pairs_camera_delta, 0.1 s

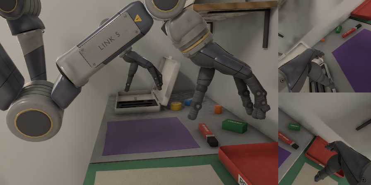R 162 38 443, 5 98 22, 100 -6 5, 96, tips 15 -12 123, 21 106 124, 4 106 125, -13 107 122, -28 104 102. L 15 -17 825, 5 98 21, -100 6 -5, 96, tips 15 12 123, 21 -106 124, 4 -106 125, -13 -107 122, -28 -104 102. Base. Camera 274, -5 -97 -22

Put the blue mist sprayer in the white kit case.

R: position x=+1 y=+0 z=+0 | L: position x=+1 y=+0 z=+0 rotation rx=+0.0 ry=+0.0 rz=-0.1 index index_x=-2 index_y=+0 index_z=+0 middle middle_x=+0 middle_y=+20 middle_z=-3 ring ring_x=+0 ring_y=+11 ring_z=+1 little little_x=+0 little_y=+4 little_z=+2 | base forward=+0 left=+0 turn_left=+0.0
